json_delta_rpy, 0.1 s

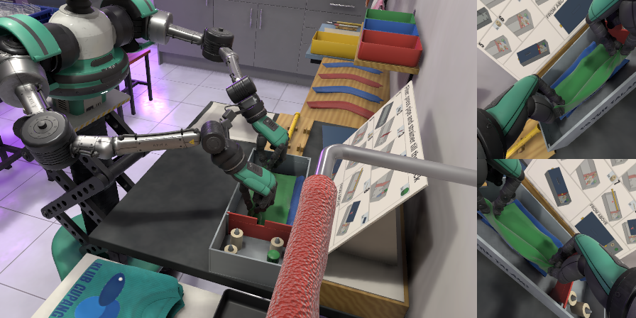R 683 -155 64, 2 0 -100, 92 38 2, 2, tips 16 29 125, 23 47 125, 5 45 125, -11 43 56, -22 42 51. L 648 15 66, 2 0 -100, -100 4 -2, 1, tips 15 -32 125, 25 -46 124, 8 -49 127, -10 -43 56, -22 -42 51. Base. Camera 909 -796 664, -33 75 -57, 90 43 4

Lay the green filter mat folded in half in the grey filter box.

{"right": {"position": {"x": -1.8, "y": -0.3, "z": -1.8}, "rotation": {"roll": -0.1, "pitch": 0.6, "yaw": 0.0}, "grip": 0.00}, "left": {"position": {"x": -1.1, "y": 0.1, "z": -2.2}, "rotation": {"roll": -0.1, "pitch": 0.6, "yaw": 0.0}, "grip": 0.00}}
